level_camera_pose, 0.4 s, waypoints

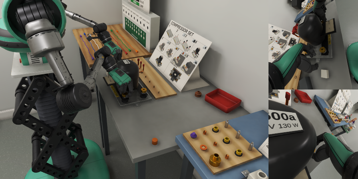R -51 625 927, 0 100 1, 86 0 -51, 22, tips 15 28 124, 24 65 126, 6 67 126, -9 40 58, -22 41 52. L -124 599 1178, 0 100 0, -77 0 63, 31, tips 15 -24 124, 23 -70 126, 6 -70 125, -10 -40 66, -21 -39 59. Base. Camera 1485, 0 55 84, 100 1 0
R487656482500600501586500449022t500500500i500500500m500500500r500500500l500500500 L469650544500600500423500563031t500500500i500500500m500500500r500500500l500500500 B500500500

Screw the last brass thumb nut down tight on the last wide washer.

R487656481500600501598500480029t499496500i499504500m499503500r500500502l500500502
